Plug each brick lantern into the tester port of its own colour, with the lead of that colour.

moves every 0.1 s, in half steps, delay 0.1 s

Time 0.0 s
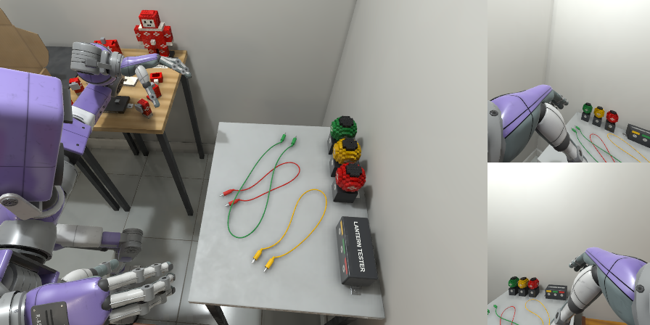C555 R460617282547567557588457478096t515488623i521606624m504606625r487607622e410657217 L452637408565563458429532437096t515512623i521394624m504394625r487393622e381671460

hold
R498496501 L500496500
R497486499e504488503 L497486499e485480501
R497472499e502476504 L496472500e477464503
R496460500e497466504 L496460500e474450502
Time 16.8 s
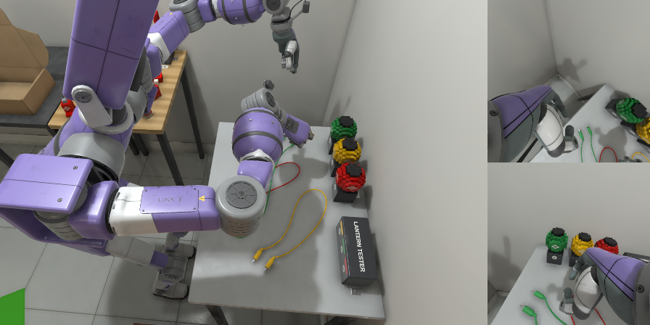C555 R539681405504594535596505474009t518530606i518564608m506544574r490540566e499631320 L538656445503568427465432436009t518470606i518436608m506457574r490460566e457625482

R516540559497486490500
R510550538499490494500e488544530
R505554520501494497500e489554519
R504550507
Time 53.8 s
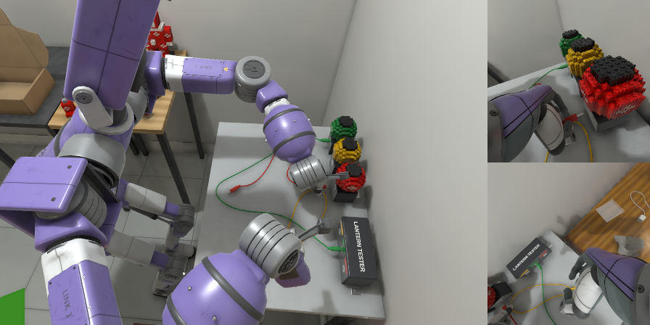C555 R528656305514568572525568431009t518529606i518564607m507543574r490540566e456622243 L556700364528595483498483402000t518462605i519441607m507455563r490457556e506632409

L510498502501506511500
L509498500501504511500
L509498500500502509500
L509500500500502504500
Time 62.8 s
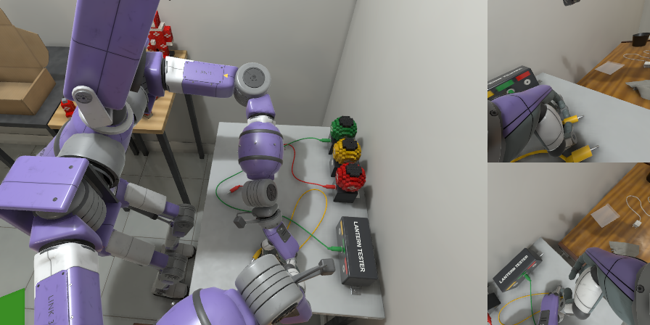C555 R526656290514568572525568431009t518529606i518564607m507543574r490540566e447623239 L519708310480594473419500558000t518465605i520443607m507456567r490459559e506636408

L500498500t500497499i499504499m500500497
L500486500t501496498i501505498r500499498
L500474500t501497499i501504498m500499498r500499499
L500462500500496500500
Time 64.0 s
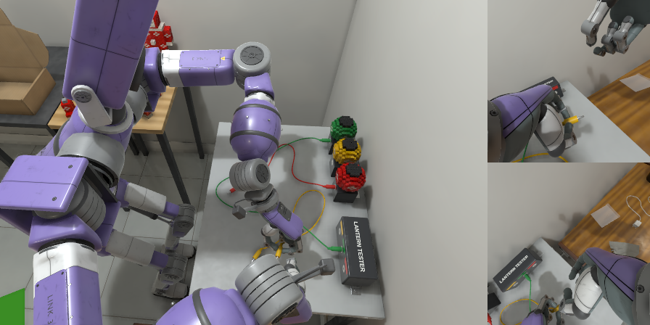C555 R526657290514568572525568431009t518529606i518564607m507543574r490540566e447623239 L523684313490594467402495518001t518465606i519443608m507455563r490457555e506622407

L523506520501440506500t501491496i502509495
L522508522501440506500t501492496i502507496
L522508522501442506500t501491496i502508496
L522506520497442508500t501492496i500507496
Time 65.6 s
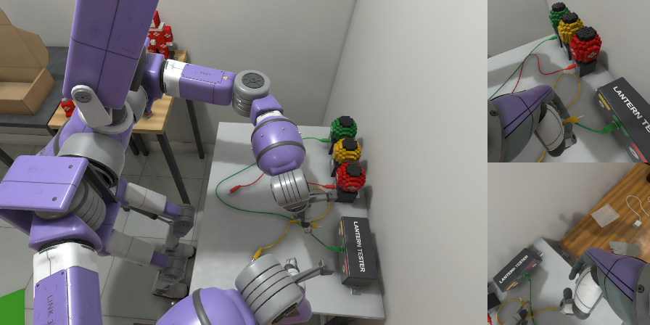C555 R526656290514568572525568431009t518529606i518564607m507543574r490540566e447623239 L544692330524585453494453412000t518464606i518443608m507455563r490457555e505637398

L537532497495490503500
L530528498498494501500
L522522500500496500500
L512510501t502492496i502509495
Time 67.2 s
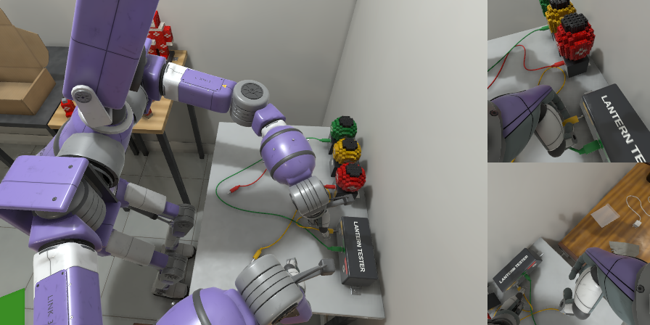C555 R526656290514568572525568431009t518529606i518564607m507543574r490540566e447623239 L555699329529582450493450414001t518465606i519443608m507455563r490457555e504640395

L509500500
L507500501
hold
hold
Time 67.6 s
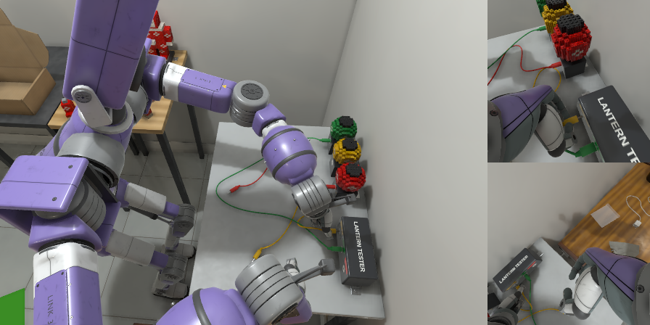C555 R526656290514568572525568431009t518529606i518564607m507543574r490540566e447623239 L557699329529582450493450414001t518465606i519443608m507455563r490457555e504640394

L505498497t500494497i501506496r500500501
L510498497t501489495i502510494m500500501
L510500497t502486493i503513492
L513500498t502484491i503515490
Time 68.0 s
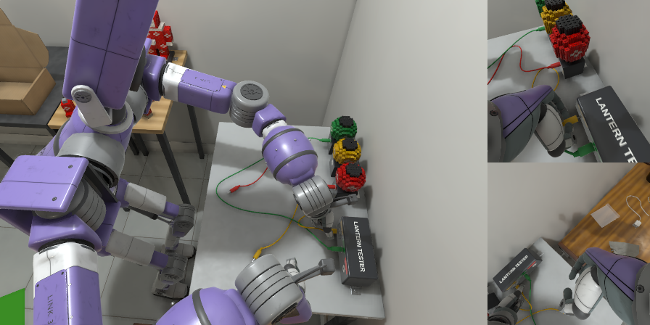C555 R526656290514568572525568431009t518529606i518564607m507543574r490540566e447623239 L558699329530582450493450414000t518465606i519444608m507455563r490457556e504639393

L513500498t502482489i504518488m500500499
L515500499t503479488i505520486
L518500500t503477485i505522483r500500499
L518498500t504475483i506524481
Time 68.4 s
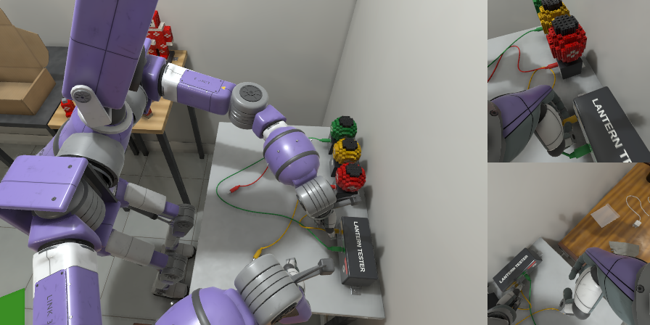C555 R526656290514568572525568431009t518529606i518564607m507543574r490540566e447623239 L560699329529582450493450414000t517464605i519443608m507455563r490457556e503639391

L517498498t505474482i506525480
L520498499i506525479
Lt505475482i506526480
R504502498
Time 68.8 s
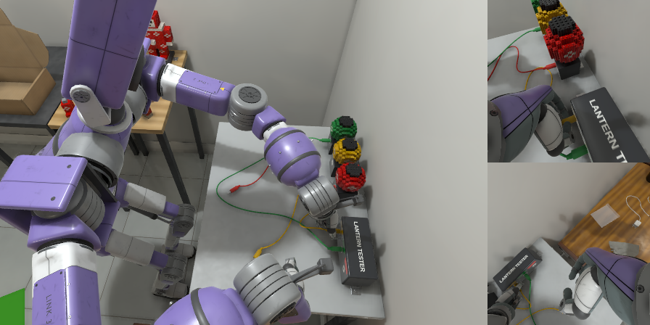C555 R526656290514568572525568431009t518529606i518564607m507543574r490540566e447623239 L561699329529582450494450414000t516462605i518443608m507455563r490457555e503639390

L518500500
hold
hold
L510500502
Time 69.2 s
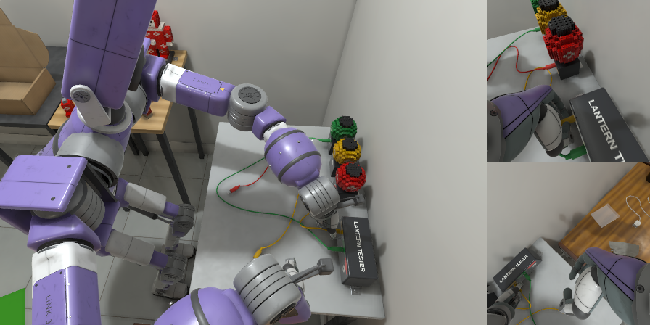C555 R526656290514568572525568431009t518529606i518564607m507543574r490540566e447623239 L561699328529582450494450414000t515462605i518442608m507455563r490457555e503639390

L505500502
L500500500
L496500500
hold
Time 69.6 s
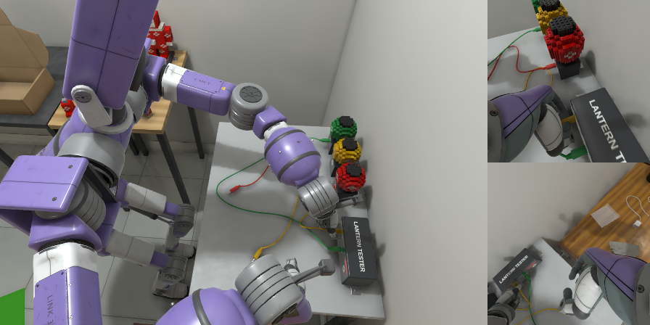C555 R526656290514568572525568431009t518529606i518564607m507543574r490540566e447623239 L560699329530581450494450414000t516462605i519443608m507455563r490457555e503639391

hold
Lt505477484i506524482
Lt505478484
L497498499t504481487i505521486m500499499r499499499
Lt503485490i504517489m500499498
Lt501492495i502509495m500500499r500500499
L498496501t499500500i500501500m500501501r501501501
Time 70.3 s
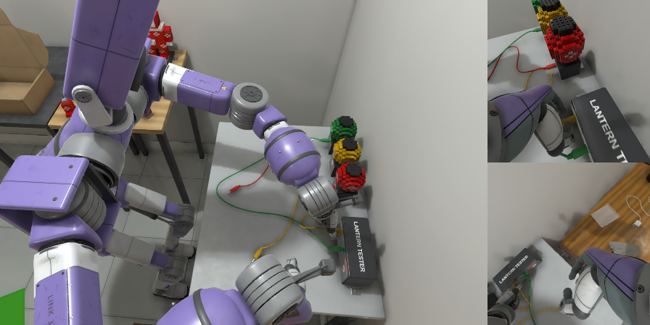C555 R526657290514568572525568431009t518529606i518564607m507543574r490540566e447623239 L560699329529582450493450414000t516463605i518443608m507454561r489456555e503639392

L495488503t500501500i500499500
L489476505t500501500
L481464507t500502500i500499499
L477456507t500503500i500499499
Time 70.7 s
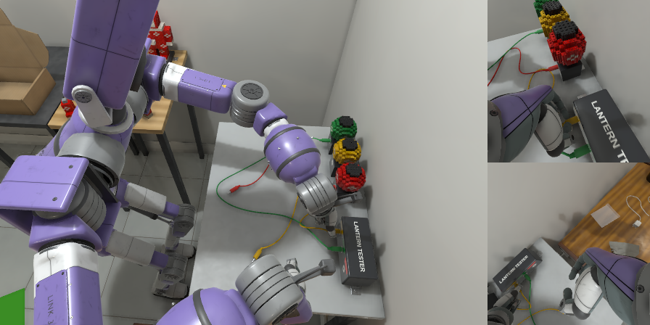C555 R526656290514568572525568431009t518529606i518564607m507543574r490540566e447623239 L559695330530581450493450414001t516464605i518441609m507455563r490457556e504637395

L469446509t500506501i499495499m500501505r500501504
L457434504501502502500t501505501m500502507r500501505
L450434498505514497500m500501509r500501506
L448452495512534492500i500499500r500501506
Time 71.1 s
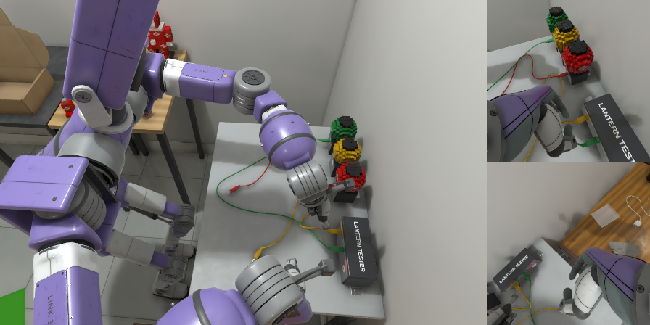C555 R526656290514568572525568431009t518529606i518564607m507543574r490540566e447623239 L550682331529582450491450414008t517470606i518436608m507457568r490458560e506630401

L451472491517552489500m499499504r500501505
L462492490521560487500
L465502489522566486500
L466504486522566486500m500500501
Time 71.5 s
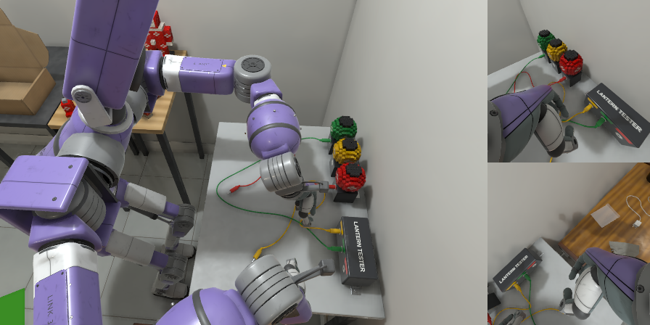C555 R526656290514568572525568431009t518529606i518564607m507543574r490540566e447623239 L540677329517586452453464419009t517470606i518436608m506457573r490460565e506626404

L466504486521564485500
L466504486520566486500
L464504487518566487500
L464504487513566487500
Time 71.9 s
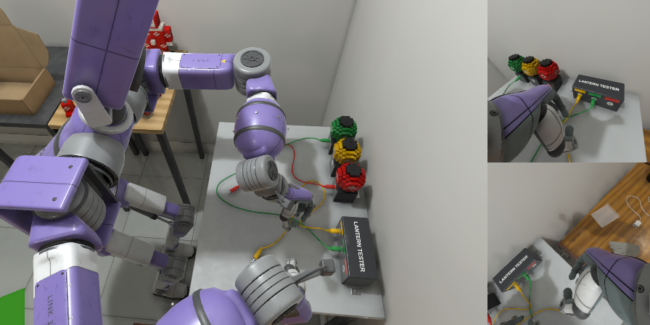C555 R526656290514568572525568431009t518529606i518564607m507543574r490540566e447623239 L532679326505592461416483449009t517470606i518436608m506457574r490460566e506622407

L464506487508568489500
L465506489503570492500
L465504489501570493500
L464504487499570494500
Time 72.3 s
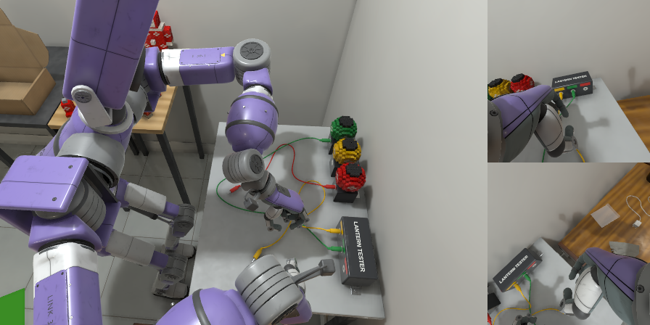C555 R526656290514568572525568431009t518529606i518564607m507543574r490540566e447623239 L523680323493594467400493499009t517470606i518436608m506457574r490460566e506621415

L464506487497570495500e497498538
L462506488497570495500e496496531
L467512488497564495500e497500521
L472528489497556495500e499506507
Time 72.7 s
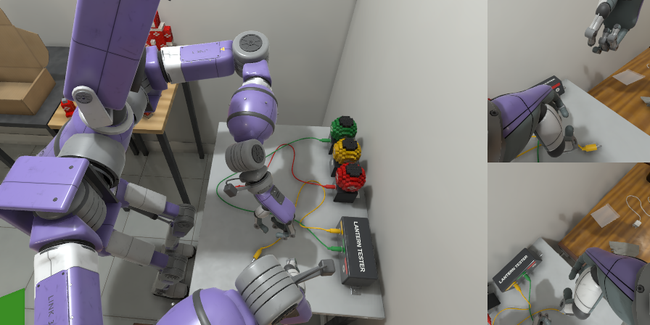C555 R526656290514568572525568431009t518529606i518564607m507543574r490540566e447623239 L515681321482595473413498550009t517470606i518436608m506457574r490460566e506621421

L479544493498542496500e500518504
L488554495499524498500
L496554497500508500500
L498548501
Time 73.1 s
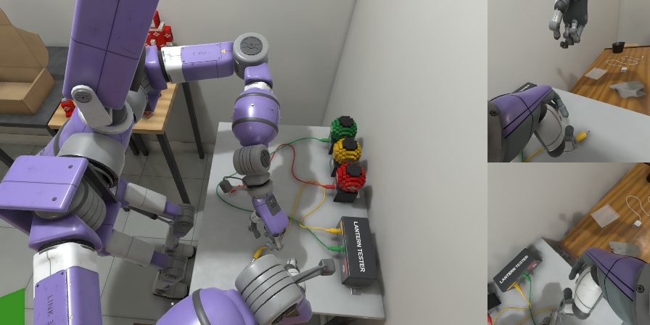C555 R526656290514568572525568431009t518529606i518564607m507543574r490540566e447623239 L511691319477595477429500571009t517470606i518436608m506457574r490460566e506627420

L500530500
L500514500500500500500
hold
hold
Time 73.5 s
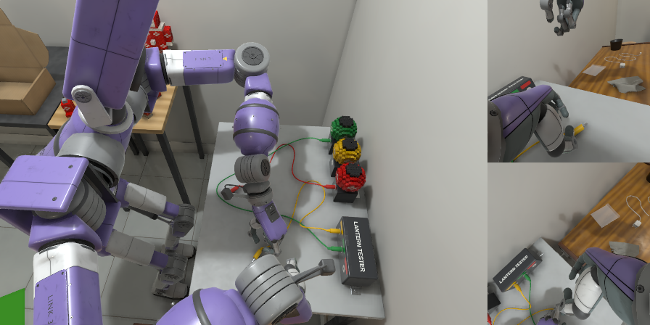C555 R526656290514568572525568431009t518529606i518564607m507543574r490540566e447623239 L510697319477595477430500571009t517470606i518436608m506457574r490460566e506630420

L497506499500494500500
L496512497500488500500
L494518496500482500500
L494522496500478500500
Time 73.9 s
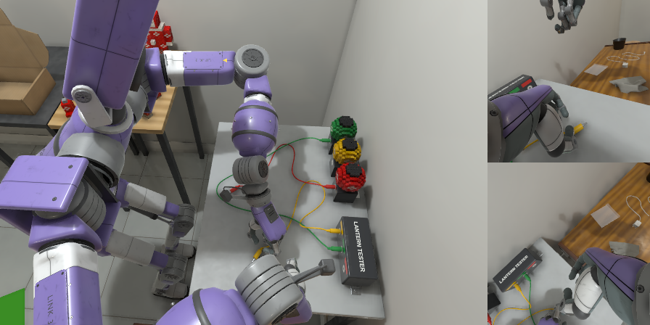C555 R526656290514568572525568431009t518529606i518564607m507543574r490540566e447623239 L510698319479595476425500566009t517470606i518436608m506457574r490460566e505634420

L496526496500482500500
L496528497500488500500
L499526498500492500500
L499524498
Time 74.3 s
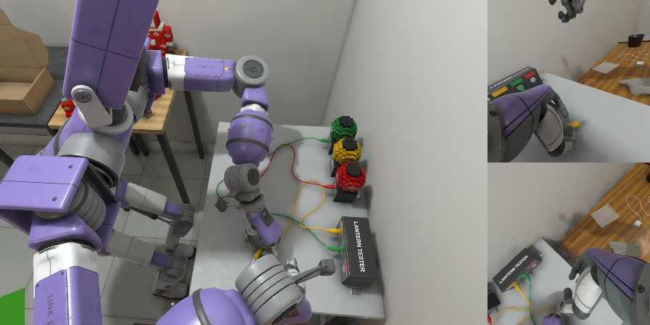C555 R526656290514568572525568431009t518529606i518564607m507543574r490540566e447623239 L509704318482595474418500557009t517470606i518436608m506457574r490460566e504640418

L500522500500500500500
L500516500
L500508500
hold
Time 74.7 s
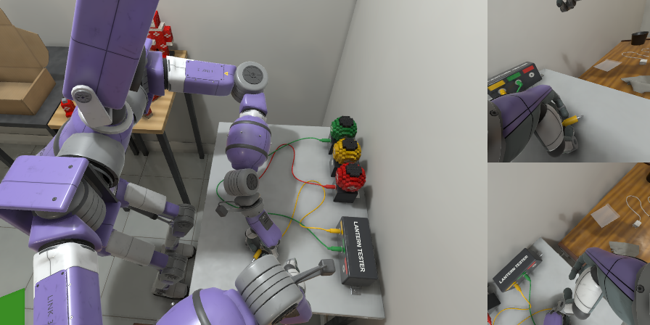C555 R526656290514568572525568431009t518529606i518564607m507543574r490540566e447623239 L509708318482595474418500557009t517470606i518436608m506457574r490460566e504643418

hold
Lt500495500i500505500
hold
Li500505500
Li500505500
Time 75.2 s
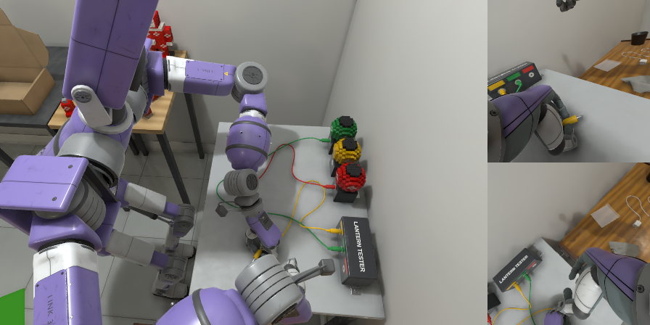C555 R526656290514568572525568431009t518529606i518564607m507543574r490540566e447623239 L509708318482595474418500557003t517466606i518440608m506457574r490460566e504643418

Li501505500
Lt500502500i500501499
Lt501497498i501504497m500500498r500500499
L498504501t501493496i501507495m500500497r500500497
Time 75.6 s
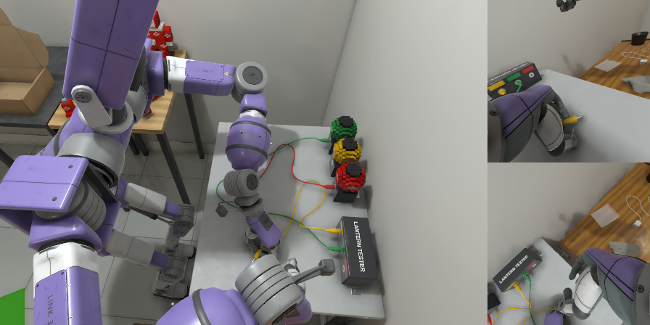C555 R526656290514568572525568431009t518529606i518564607m507543574r490540566e447623239 L509708318482595474418500557002t518466605i518442607m506457574r490460565e504643418

Lt501491496i502508496m500500497
Lt501490496i502509496m500500497r500500497
Lt501494498i501506498m500500497r500500497
Lt501493497i501508497m500500497
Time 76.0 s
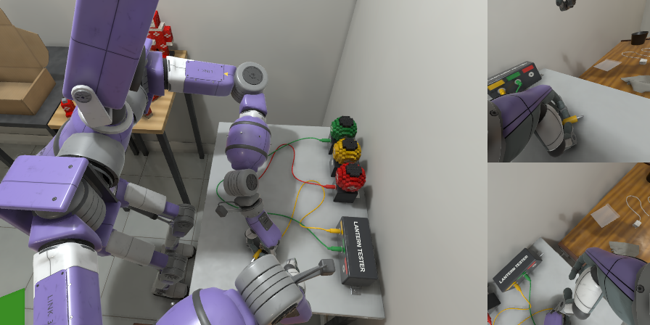C555 R526656290514568572525568431009t518529606i518564607m507543574r490540566e447623239 L509708318482595474418500557000t518465605i520443607m506457569r490459561e504643418

Lt501492497i501509496m500500497r500500497
Lt501490496i501510495m500500497
Lm500500497r500499497
L500496500m500500497
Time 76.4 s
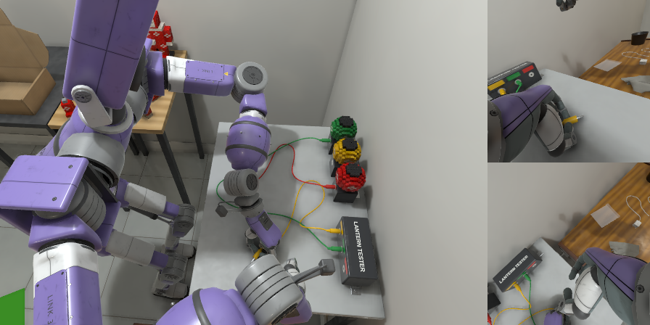C555 R526656290514568572525568431009t518529606i518564607m507543574r490540566e447623239 L509708318482595474418500557000t518465605i519444607m506457566r490459558e504643418

L500484500m500499498
L500466500500498500500t501492496i502508496m500499498r499499499
L500454500500494500500t500495498i501505498m500499499
L501440502501488502500t500497498i501504498r500499499e508460503
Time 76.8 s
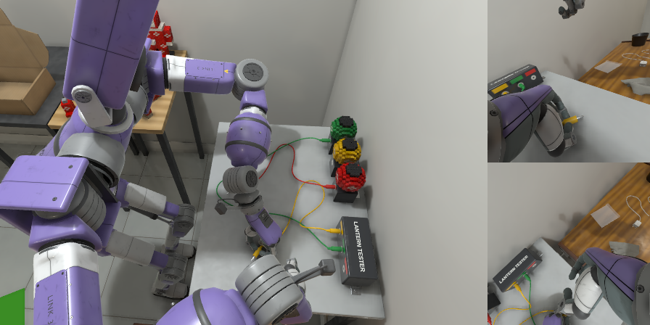C555 R526656290514568572525568431009t518529606i518564607m507543574r490540566e447623239 L509702318482595473416500555000t518465606i519443608m506455563r490458556e505639418

L501424502501484502500r500499499e508450498
L507424514499474503500t501496498e505456509
L519438537500458504500
L530462559501448506500t501495498i501506497
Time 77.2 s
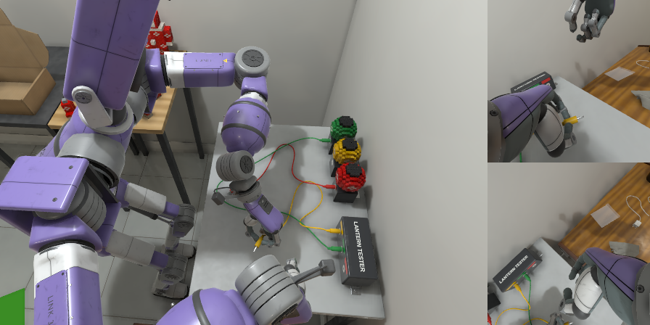C555 R526657290514568572525568431009t518529606i518564607m507543574r490540566e447623239 L511686322486594470406498535001t518465606i519443608m506455563r490457556e506630420

L537488573501442506500t501494497i501507496
L541504580501438506500t501492497i501508496
L542508584501436506500t501491496
L541508582501438506500t501490495i502509495
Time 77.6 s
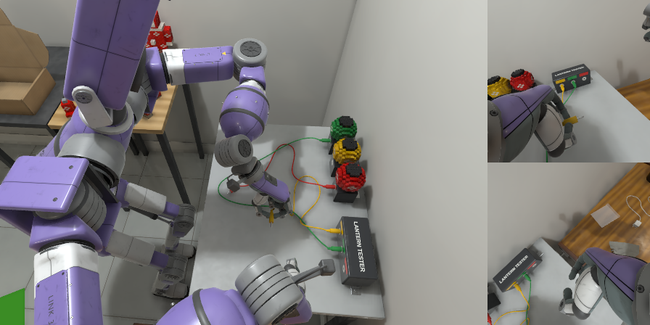C555 R526656290514568572525568431009t518529606i518564607m507543574r490540566e447623239 L519685337495594466400494496001t518465606i519444607m506455563r490457556e504630426

L543508581501438506500
L543508581501438506500t501489494i502511494
L541508578500438504500t501489495e494500519
L539508577500438504500
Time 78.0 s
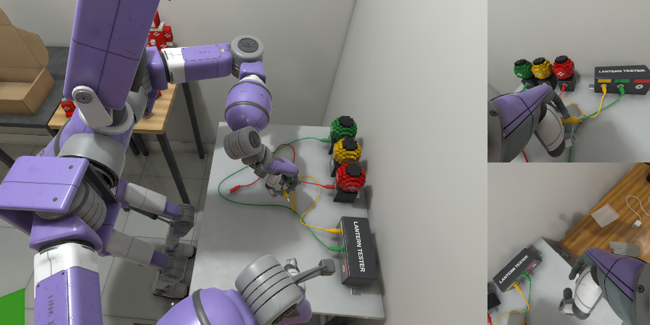C555 R526656290514568572525568431009t518529606i518564607m507543574r490540566e447623239 L530687357509594466417488446000t517465606i519444607m506455563r490457556e502632434

L538508575499438503500
L538508575497438504500t502491495i502509495
L540506574497438504500t501492496i501508496
L538508571497440504500t501495498i501505498e497496508
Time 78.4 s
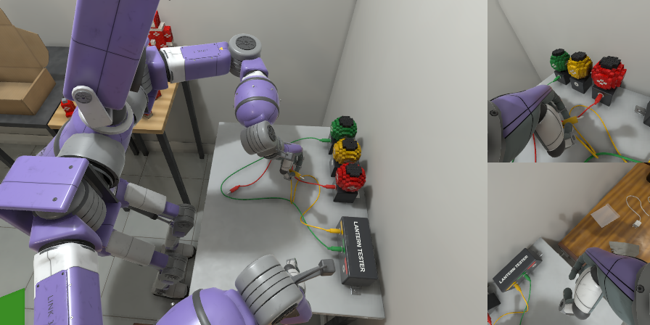C555 R526656290514568572525568431009t518529606i518564607m507543574r490540566e447623239 L539688374521594472451485414000t518465606i519444608m506455563r490457556e500634438

L540510570499440503500e500486504
L543514559499448503500e503492496
L544522538498460501500t501494497i501506496e504508489
L544530520500474500500t501493496i501508495
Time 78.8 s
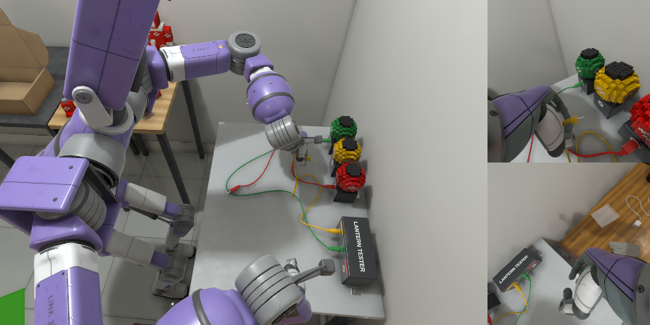C555 R526656290514568572525568431009t518529606i518564607m507543574r490540566e447623239 L548692387529594480488483402001t518465606i519444608m506455563r490457556e501633437

L543534510500484500500t501491496
L537532502500490500500i502509495
L530528498500494500500t501489495i502510494
L521518498i502511494
